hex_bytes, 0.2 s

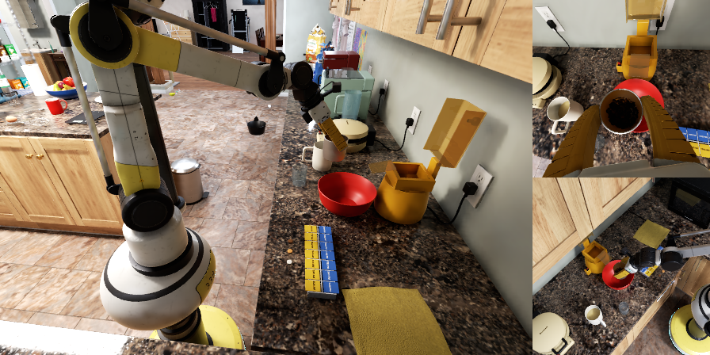R 226 376 774, 57 81 11, 19 0 -98, 72. Camera 627, -1 55 83, 100 1 0

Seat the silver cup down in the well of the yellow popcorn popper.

A2589D8AE76C7F48D1710
